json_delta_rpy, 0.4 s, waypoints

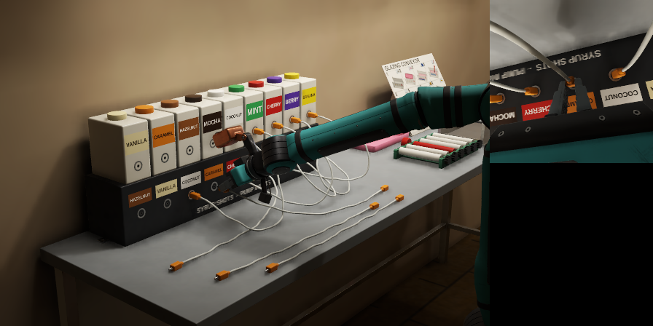R 778 71 86, 82 -15 -56, 19 98 0, 14. Camera -175 1550 700, 49 -82 -30, -86 -51 -2

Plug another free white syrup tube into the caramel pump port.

{"arm": {"position": {"x": 5.2, "y": -0.6, "z": -0.6}, "rotation": {"roll": 0.0, "pitch": 0.0, "yaw": 0.2}, "grip": 0.00}}
